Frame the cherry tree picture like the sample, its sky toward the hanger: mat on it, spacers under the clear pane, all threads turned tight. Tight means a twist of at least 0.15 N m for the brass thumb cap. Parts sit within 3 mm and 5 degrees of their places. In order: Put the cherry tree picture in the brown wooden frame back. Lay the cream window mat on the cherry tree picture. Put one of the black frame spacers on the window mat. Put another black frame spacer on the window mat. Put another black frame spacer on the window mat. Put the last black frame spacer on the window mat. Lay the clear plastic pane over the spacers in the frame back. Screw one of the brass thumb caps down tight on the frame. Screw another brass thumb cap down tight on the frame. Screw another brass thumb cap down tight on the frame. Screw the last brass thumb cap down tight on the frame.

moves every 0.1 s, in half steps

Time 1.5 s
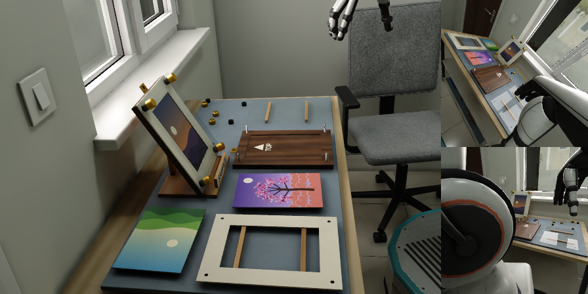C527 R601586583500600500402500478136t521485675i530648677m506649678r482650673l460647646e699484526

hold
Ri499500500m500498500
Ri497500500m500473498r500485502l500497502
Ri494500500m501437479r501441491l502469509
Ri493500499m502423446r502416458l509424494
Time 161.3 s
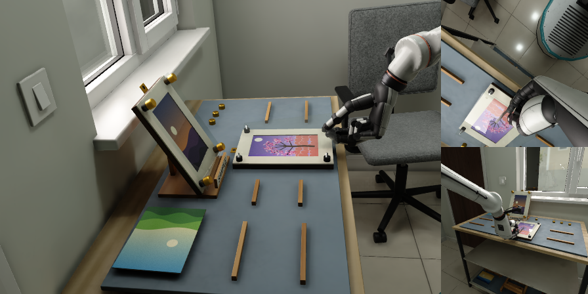C527 R563636523407533517533594494000t522559674i533578677m509578677r486561579l468559572e688535460

R489494504
R489494504501500504500
R490494501
R492496501
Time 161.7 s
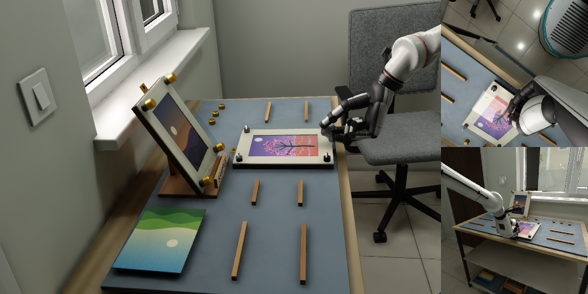C527 R560635523407532518531595495000t522559675i534578677m510577677r486561579l468559572e687535461

R496496501
R497498503499500503500
hold
R499498503
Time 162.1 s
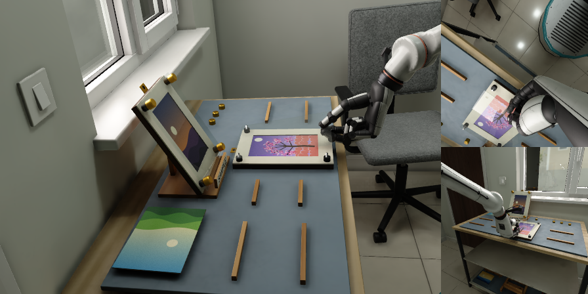C527 R560635523407531517530595494000t522559674i534578677m510577677r486561579l468559572e687535461

R498498501500500500500
R503500501
R506502500499500498500
R510502499
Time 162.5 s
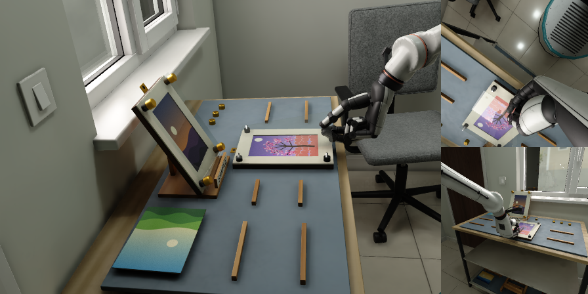C527 R561635523407532517531595494000t522559675i534578677m510577677r486561579l468559572e687535461

R514502497499500498500
R516502497499500498500
R518502496499500496500
R518502496
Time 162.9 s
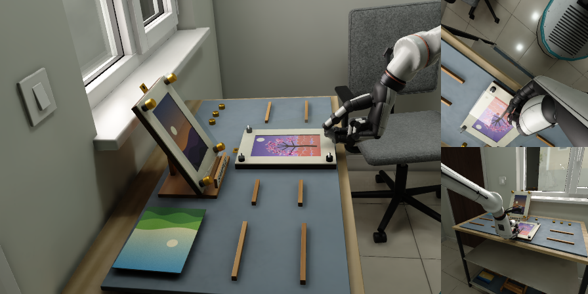C527 R563636523407534517533594494000t522559675i534578677m510577677r486561579l468559572e688535461

R516500497499500498500
Rm498487493
hold
hold
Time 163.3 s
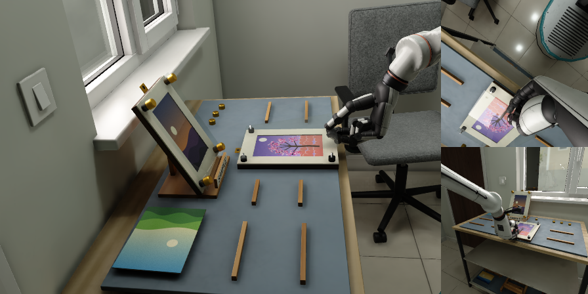C527 R564636523408534517534594494000t522559675i534578677m509577677r486561579l468559572e689535460

hold
hold
hold
hold
R502504499497500491500
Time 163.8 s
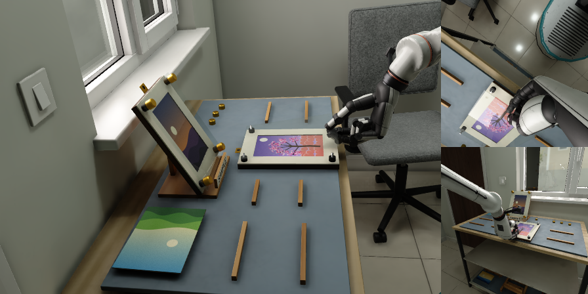C527 R564636523408534517534594494000t522559675i534578677m509577677r486561579l468559572e689535460

R502510499496500482500
R500512500496500478500
R497512499496500478500
R500510500496500482500
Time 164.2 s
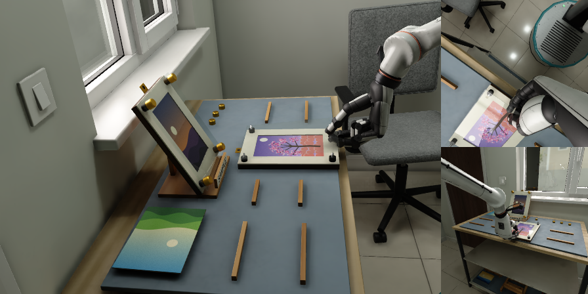C527 R565640522414548516547588491000t522559674i534578677m509578677r486561579l468559572e684535463

R500508500498500488500t502522491m499485492
R500508500497500492500
R500508500498500494500
R502510499498500494500
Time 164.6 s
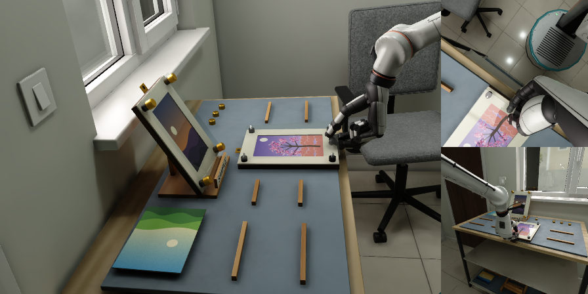C527 R565642523417554515553584490000t522559674i534578678m509578677r486561579l468559572e681536464

R502510499498500494500
R502510499
hold
hold
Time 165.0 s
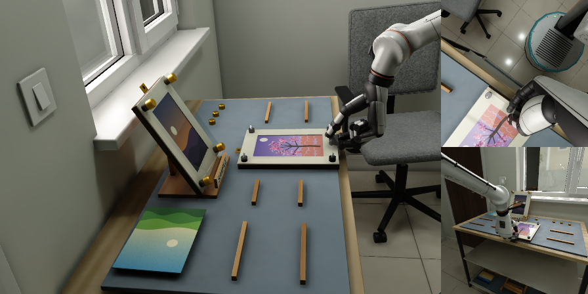C527 R565642522418555515555583490000t522559675i534578678m509578677r486561579l468559572e680536465

R497498499501500496500t501512496i499495498m500493496
R496488499500500494500t500501500i500500501m500501500
R496484499498500494500t500499500i500501500
R498486501497500492500i500499499
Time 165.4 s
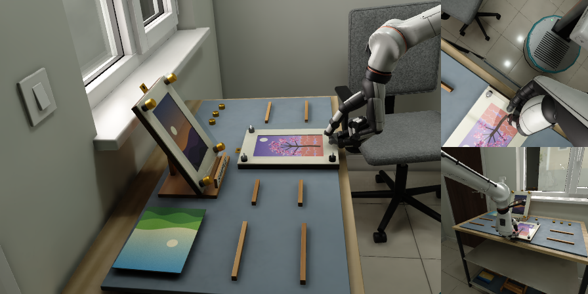C527 R564640522420559515558581489002t522558675i534581679m509581678r486561579l468559572e679536465

R500492500499500490500t500498500i499499499m500499499
R502494499499500490500t500499500m500498499
R504494499499500492500t500493500i499505499m500505499r500499501l500499501
R504494499499500492500t500485501i500510499m500512499r500498506l501498505
